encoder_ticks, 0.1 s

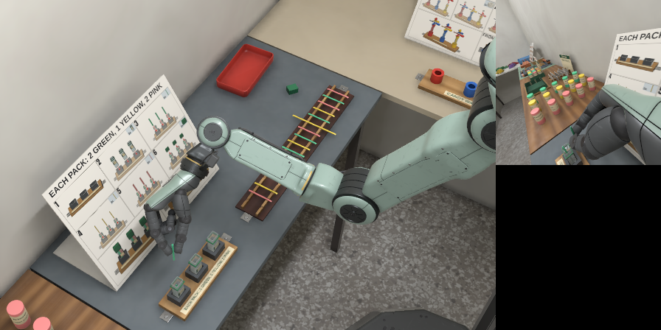R joints -4 26 81 55 -89 -3, 619 256 145, -45 61 -65, 83 56 -5, 0, tips 18 47 148, 22 66 150, 8 52 83, -13 50 73. Torso joints 676. Base. Camera 132 928 1449, 26 -57 -78, -90 -43 1
2006,2341,2973,2670,1038,2012,0,18,47,148,22,66,150,8,52,83,-13,50,73,676,0,0,2048

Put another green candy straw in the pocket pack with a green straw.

2004,2339,2978,2668,1042,2018,0,19,49,147,22,65,150,8,52,83,-13,50,73,676,0,0,2048
